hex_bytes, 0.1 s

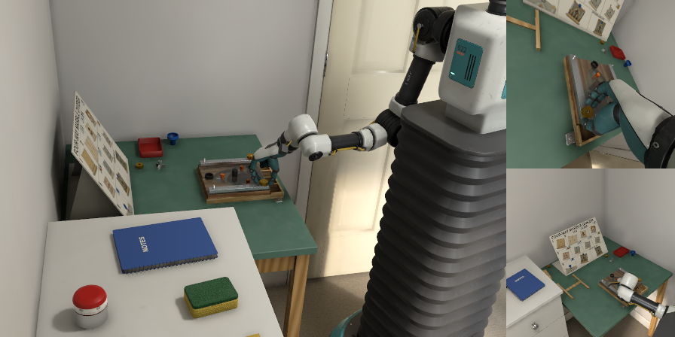R 88 914 1561, 1 100 0, -91 1 41, 28, tips 14 25 124, 23 68 125, 5 68 125, -10 43 56, -22 42 51. Base. Camera 978, 3 49 87, 100 -6 0

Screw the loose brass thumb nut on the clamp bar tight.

80C7F87F47FE7F65E2B428008008008008008008008008008008097EC7F27FD7F6800800800
